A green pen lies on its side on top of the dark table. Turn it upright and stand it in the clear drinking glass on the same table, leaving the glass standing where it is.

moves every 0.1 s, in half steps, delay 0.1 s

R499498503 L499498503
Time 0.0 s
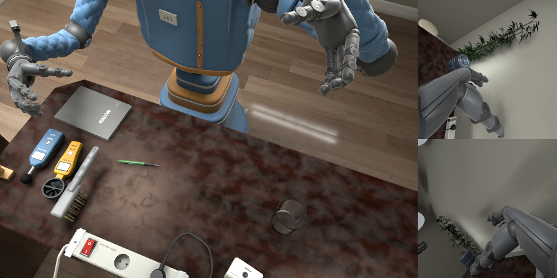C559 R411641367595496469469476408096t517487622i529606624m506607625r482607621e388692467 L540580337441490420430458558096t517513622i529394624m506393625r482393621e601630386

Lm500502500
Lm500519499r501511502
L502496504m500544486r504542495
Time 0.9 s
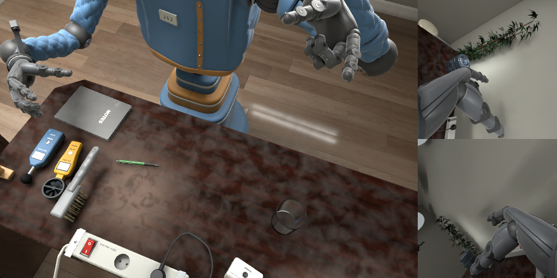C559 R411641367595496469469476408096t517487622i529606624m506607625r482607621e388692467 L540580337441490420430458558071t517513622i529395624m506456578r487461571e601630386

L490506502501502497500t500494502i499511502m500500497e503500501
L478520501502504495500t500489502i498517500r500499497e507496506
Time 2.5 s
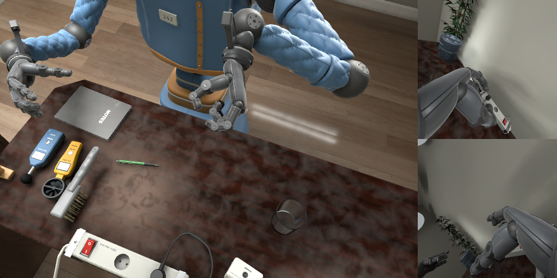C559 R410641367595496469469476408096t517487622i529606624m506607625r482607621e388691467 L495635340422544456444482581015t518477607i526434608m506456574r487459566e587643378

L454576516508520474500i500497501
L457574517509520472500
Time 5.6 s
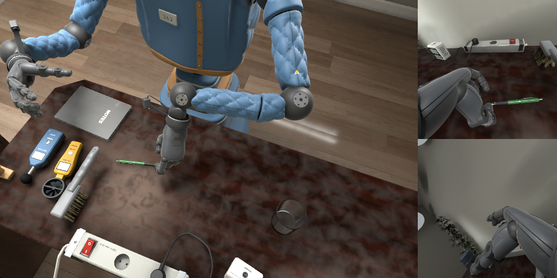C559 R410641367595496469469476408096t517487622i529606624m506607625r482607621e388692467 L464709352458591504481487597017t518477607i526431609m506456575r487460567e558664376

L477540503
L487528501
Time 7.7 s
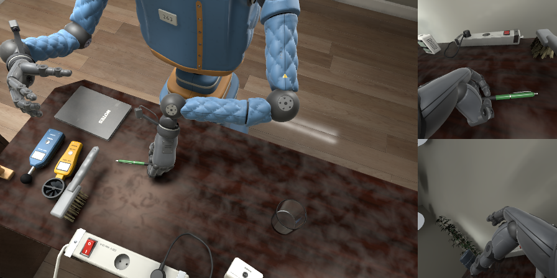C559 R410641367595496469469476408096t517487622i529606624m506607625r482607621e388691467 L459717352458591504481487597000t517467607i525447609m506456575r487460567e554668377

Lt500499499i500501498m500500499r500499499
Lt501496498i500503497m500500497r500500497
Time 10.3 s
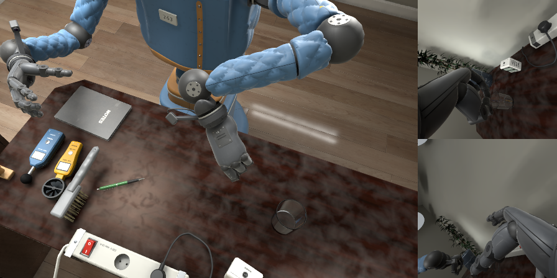C559 R410641367595496469469476408096t517487622i529606624m506607625r482607621e388692468 L520664327549587498477515596000t517462607i524451608m506455563r486457556e565605372

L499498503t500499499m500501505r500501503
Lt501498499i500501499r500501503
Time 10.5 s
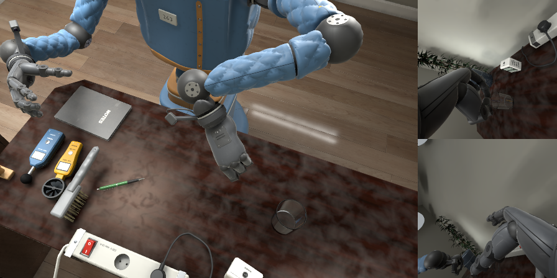C559 R410641367595496469469476408096t517487622i529606624m506607625r482607621e388692468 L520664327550587498477515596000t517463607i524451608m506456566r487458558e565605372

L492506506500498504500t500499500i500499500m500500503
L479518512498498510500t500506502i501491501m500500504r500501504
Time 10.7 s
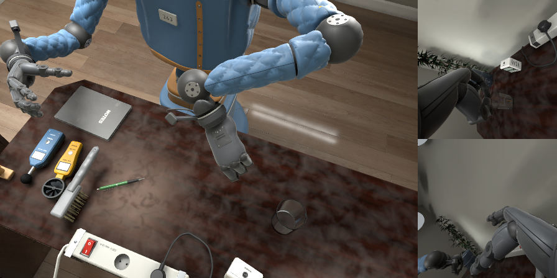C559 R411641367595496469469476408096t517487622i529606624m506607625r482607621e388692468 L520665328548587499476515596000t517462607i524450608m506456567r487458560e565605371

L464532518497496517500t500512501i502483501m500500506r500501505
L451542524497492523500t500514501i502483500m500500506r500501505
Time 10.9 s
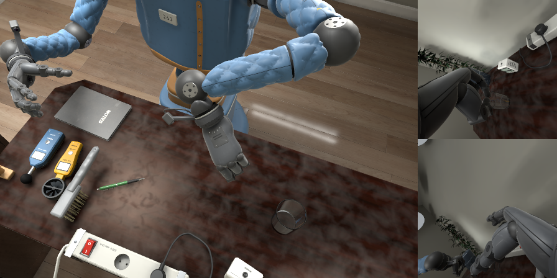C559 R410641367595496469469476408096t517487622i529606624m506607625r482607621e388692468 L516668329543590498474514596001t517467608i525443609m506456571r487459563e563607370

L439548525498490529500r500501504
L433548525495490533500t500504499m500500502
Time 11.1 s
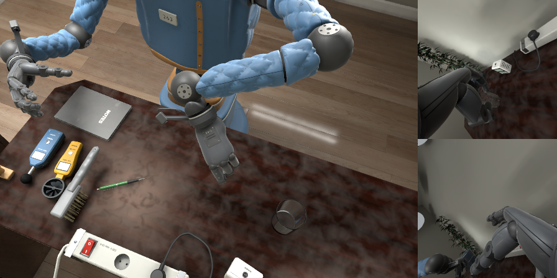C559 R410641367595496469469476408096t517487622i529606624m506607625r482607621e388692468 L509674332533594499469512594014t517475609i526433609m506456574r487460565e560610369

L430546524494490536500t500501499
L429544523495490537500
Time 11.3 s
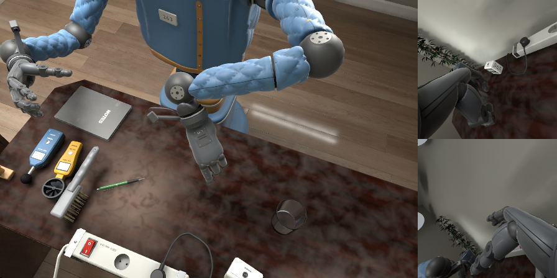C559 R410641367595496469469476408096t517487622i529606624m506607625r482607621e388692468 L500680335521598498464510593016t517476608i526432609m506456575r487460567e557614368

L429540523496490537500
L430536520496488535500
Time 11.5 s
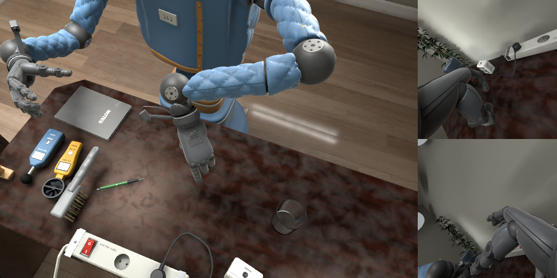C559 R410641367595496469469476408096t517487622i529606624m506607625r482607621e388692468 L492685337507600497459506591016t517476608i526431609m506456575r487460567e554618367

L429532518496488535500
L431530517496490537500
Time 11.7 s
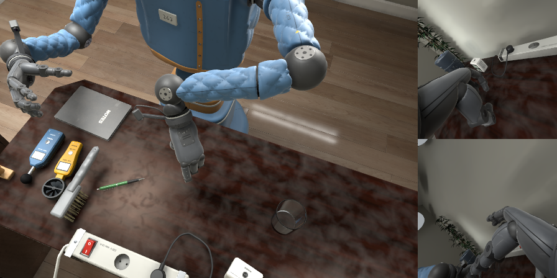C559 R410641367595496469469476408096t517487622i529606624m506607625r482607621e388692468 L483688339494600496454501589016t517476608i526431609m506456575r487460567e551622367

L433528517495490537500
L432528515494490536500
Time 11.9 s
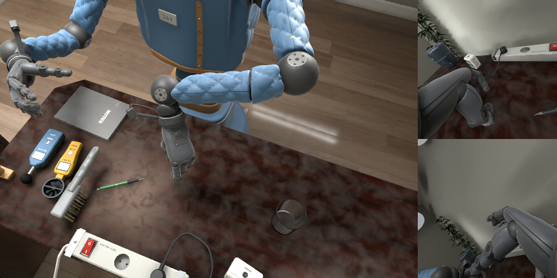C559 R410641367595496469469476408096t517487622i529606624m506607625r482607621e388692468 L475692340480598493451496587016t517476608i526431609m506456575r487460567e548626366

L439528511495490533500
L448526510495492528500
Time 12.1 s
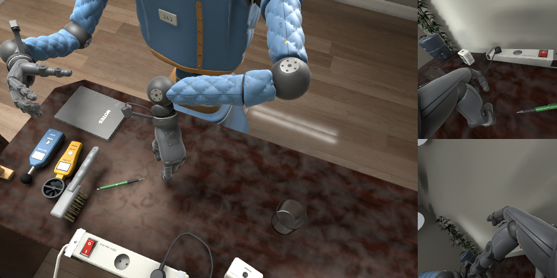C559 R410641367595496469469476408096t517487622i529606624m506607625r482607621e388692468 L467695342469595491448491585016t517476608i526431609m506456575r487460567e546630366

L463524510496494521500
L476524511499498512500
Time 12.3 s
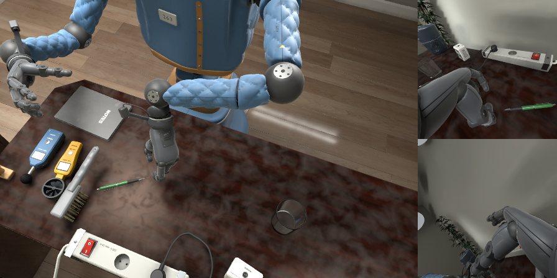C559 R410641367595496469469476408096t517487622i529606624m506607625r482607621e388692468 L462698342461591489447488584016t517476608i526431609m506456575r487460567e543634367

L490518507
L497506503
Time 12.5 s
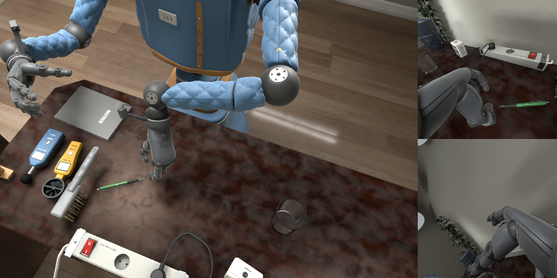C559 R410641367595496469469476408096t517487622i529606624m506607625r482607621e388692468 L461701343460591489447487584016t517476608i526431609m506456575r487460567e542636367

hold
hold
L500500500
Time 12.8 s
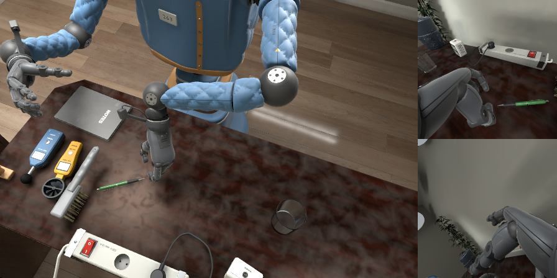C559 R410641367595496469469476408096t517487622i529606624m506607625r482607621e388692468 L461701343460591488447487584016t517476608i526431609m506456575r487460567e542636367

L488508497
L475520493
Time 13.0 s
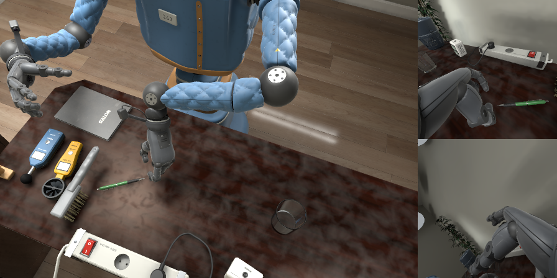C559 R410641367595496469469476408096t517487622i529606624m506607625r482607621e388692468 L460701343460591488447487584016t517476608i526431609m506456575r487460567e541636367

L465540489500498500500
L461554487
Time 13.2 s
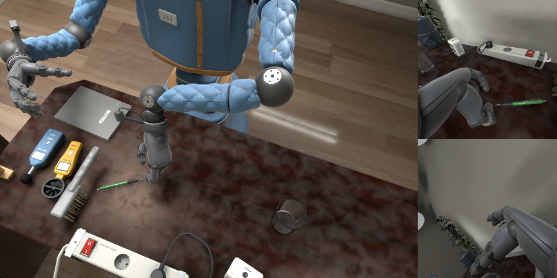C559 R410641367595496469469476408096t517487622i529606624m506607625r482607621e388692468 L457704342460591489447487584016t517476608i526431609m506456575r487460567e536639368

L469552490
L478540494
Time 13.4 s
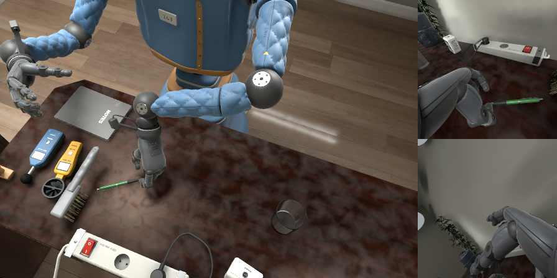C559 R410641367595496469469476408096t517487622i529606624m506607625r482607621e388692468 L452711340460591489446487583016t517476608i526431609m506456575r487460567e532643370

L486528498
L493518499
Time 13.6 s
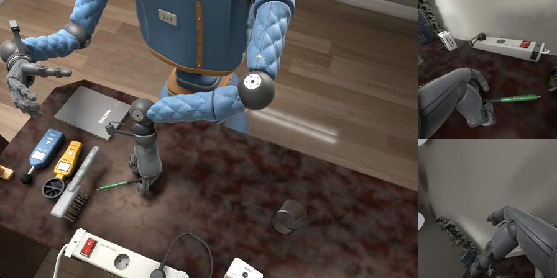C559 R410641367595496469469476408096t517487622i529606624m506607625r482607621e388692468 L450715339460591488446487583016t517476608i526431609m506456575r487460567e529645371

L496512500
L497506499
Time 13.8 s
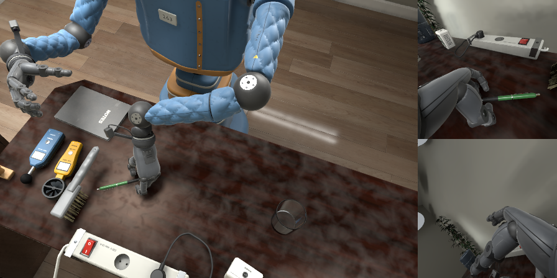C559 R410641367595496469469476408096t517487622i529606624m506607625r482607621e388692468 L449717339460591488446487583016t517476608i526432608m506456575r487460567e528646371

Li500499501
hold
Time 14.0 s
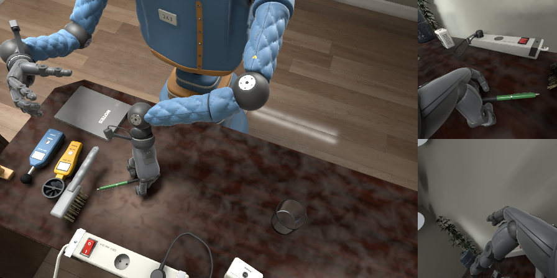C559 R410641367595496469469476408096t517487622i529606624m506607625r482607621e388692468 L449718339460591488446487583015t517476608i526432608m506456575r487460567e528646371

Li500498502
hold
Lt500497500i500501502
L501504502t500495500i500503501
Li500504501
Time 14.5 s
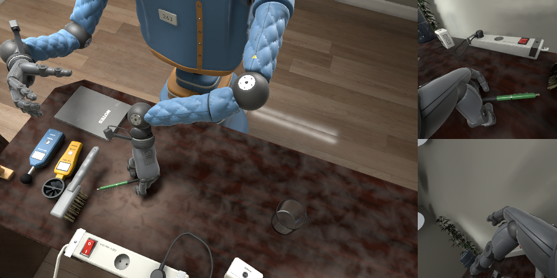C559 R410641367595496469469476408096t517487622i529606624m506607625r482607621e388692468 L449718339460591487446488583014t517475608i526433608m506456575r487460567e528646371

Li500504501
Lt500498500i500504501
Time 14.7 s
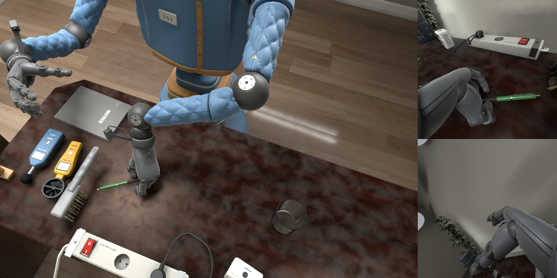C559 R410641367595496469469476408096t517487622i529606624m506607625r482607621e388692468 L449718338460591487446488583010t517472608i526435608m506456575r487460567e528646371

Lt500498500i500504501
Lt500498500i500504501
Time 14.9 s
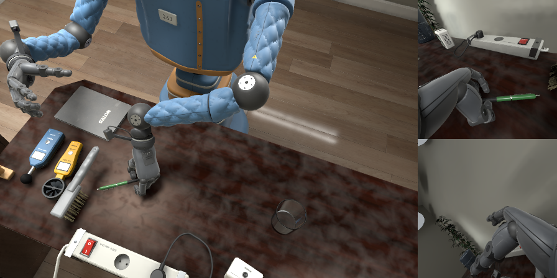C559 R410641367595496469469476408096t517487622i529606624m506607625r482607621e388692468 L449718338460591487446488583008t517471607i525438608m506456575r487460567e528646371

L501504506t500497500i500504501
Li500504500
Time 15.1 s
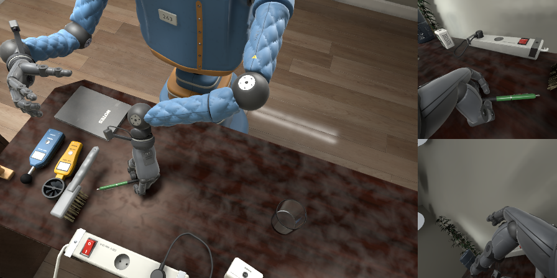C559 R410641367595496469469476408096t517487622i529606624m506607625r482607621e388692468 L449718338460591488446488583005t518470607i525440608m506456575r487460567e528646371

Lt500497500i500504500
Lt500497500i500504500
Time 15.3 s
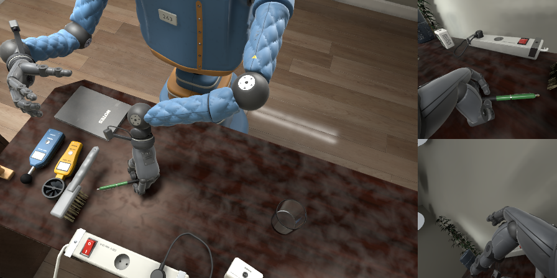C559 R410641367595496469469476408096t517487622i529606624m506607625r482607621e388692468 L449718339460591488446487583003t518468607i525442608m506456575r487460567e528646371

Lt500497501i500504501
Lt499497501i499504501
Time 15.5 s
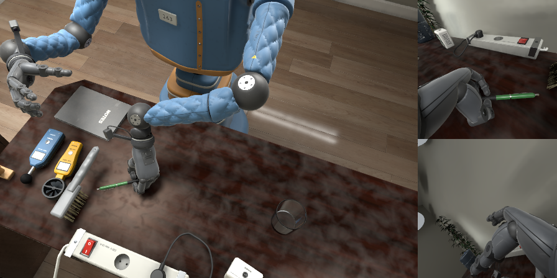C559 R410641367595496469469476408096t517487622i529606624m506607625r482607621e388692468 L448718339460591488446487583000t518467607i525445608m506456575r487460567e528646371

Lt499501500i500499500
L503506503500500500500t500499499i500501499m500500499r500500499
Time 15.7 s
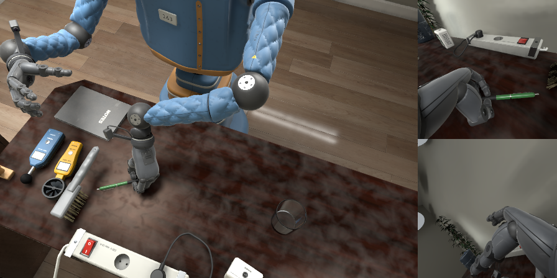C559 R410641367595496469469476408096t517487622i529606624m506607625r482607621e388692468 L448718339460591488446487583000t518467607i525446609m506456575r487460567e528646371

Lt500496498i500503497m500500497r500500497
L503504503t500495499i500504498
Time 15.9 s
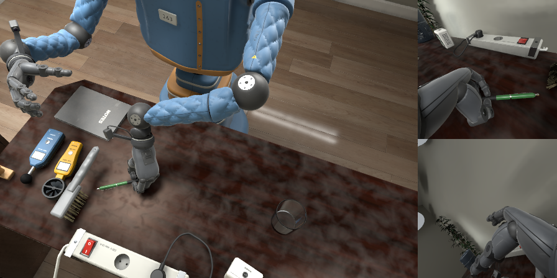C559 R410641367595496469469476408096t517487622i529606624m506607625r482607621e388692468 L448718339459591488446487583000t518467606i525446608m506456574r487460566e528646371

L503502503t500495499m500500497r500500497
L503494503t500495499i500504498m500500497r500500497
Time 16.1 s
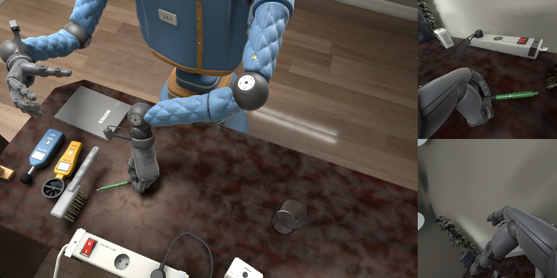C559 R410641367595496469469476408096t517487622i529606624m506607625r482607621e388692468 L448718339459591488446487584000t518466606i525446608m506456572r487460564e528646371

L505484502i500505498m500500497r500500497
L503472501m500500497r500500497
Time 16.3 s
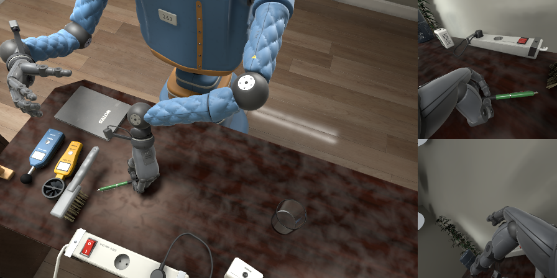C559 R410641367595496469469476408096t517487622i529606624m506607625r482607621e388692468 L449717339460591488446487583000t517466607i525446608m506456570r487460562e528646371

L503462501t501497499i500503499m500500497r500500497
L506452499501502493500t501498499i500502499m500500497r500499498
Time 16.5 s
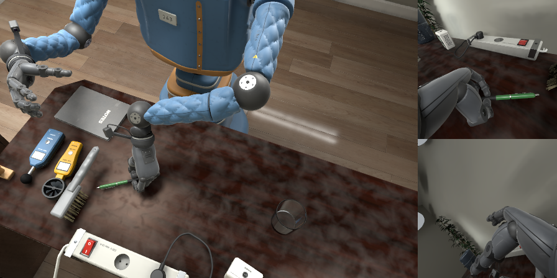C559 R410641367595496469469476408096t517487622i529606624m506607625r482607621e388692468 L449714339460591488446487583000t517466607i525447608m506456568r487460560e529644370

L514440498502502486500
L522428495502504479500m500499500r500499500
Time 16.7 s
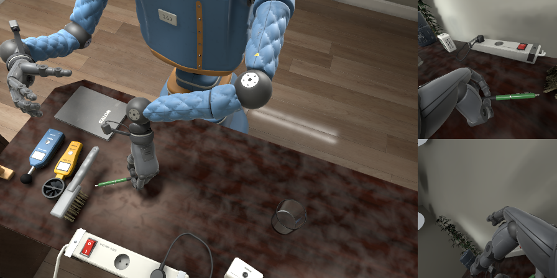C559 R410641367595496469469476408096t517487622i529606624m506607625r482607621e388692468 L450709339463592489447489584000t517466607i525447608m506456567r487459559e529639370

L534422492502504475500m500500501r500499501
L547420488504504470500
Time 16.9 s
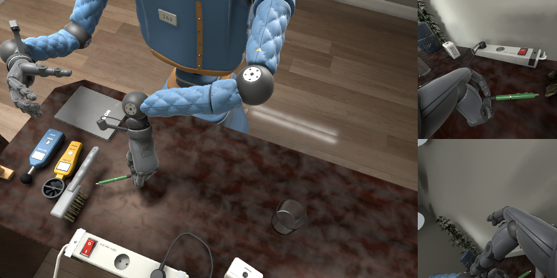C559 R410641367595496469469476408096t517487622i529606624m506607625r482607621e388692468 L453701338471595490447493585000t517466607i525447608m506456566r487459559e530633369

L559422485505506467500
L567426483504506465500t501496499i500503499
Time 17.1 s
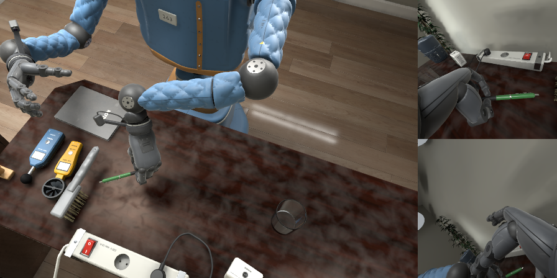C559 R410641367595496469469476408096t517487622i529606624m506607625r482607621e388692468 L459692336482598492448498586000t517466607i525447608m506456567r487458560e532627368

L575434482504506465500t501497499i500502499m500500499r500500499
L581442480504506465500i500503499
